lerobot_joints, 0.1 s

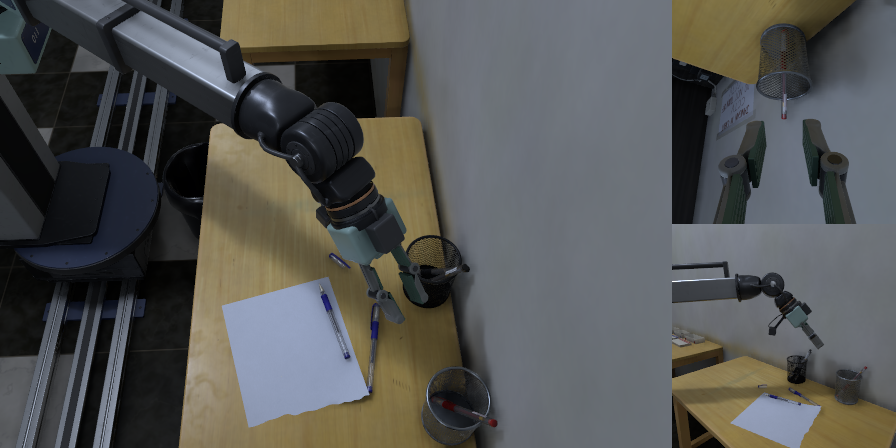R joints 42 95 209 218 -6 -55 9, 799 -708 207, 42 -50 -76, 76 65 0, 29. Torso joints 564. Base. Camera 706 -1044 880, 2 56 -83, 100 -4 -1
{"j1.pos": 42.3, "j2.pos": 94.9, "j3.pos": 209.3, "j4.pos": 218.1, "j5.pos": -6.1, "j6.pos": -54.7, "j7.pos": 9.1, "grip.pos": 31, "t1.pos": 564.4, "forward.pos": 0.0, "left.pos": 0.0, "turn_left.pos": 0.0}

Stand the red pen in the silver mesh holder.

{"j1.pos": 42.2, "j2.pos": 95.1, "j3.pos": 206.9, "j4.pos": 215.7, "j5.pos": -6.2, "j6.pos": -55.1, "j7.pos": 9.1, "grip.pos": 31, "t1.pos": 564.4, "forward.pos": 0.0, "left.pos": 0.1, "turn_left.pos": 0.0}
